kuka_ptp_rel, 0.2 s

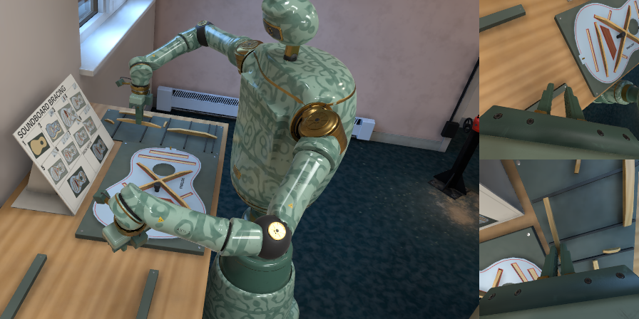R joints 75 82 -93 104 -121 81 28, 373 -462 79, 0 2 -100, -46 -89 -1, 7. L joints 61 44 -47 80 125 -115 1, 523 263 168, -4 -43 -90, -90 -38 23, 22. Torso joints 387. Base. Camera 647 1027 940, -37 -75 -55, -93 34 15

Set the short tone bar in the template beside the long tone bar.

R: PTP_REL {A1 4.08, A2 -3.74, A3 -4.61, A4 6.49, A5 -2.38, A6 -0.16, A7 11.48}
R: GRIP(0.0)
L: PTP_REL {A1 0.01, A2 0.09, A3 0.02, A4 0.15, A5 0.07, A6 -0.01, A7 0.07}
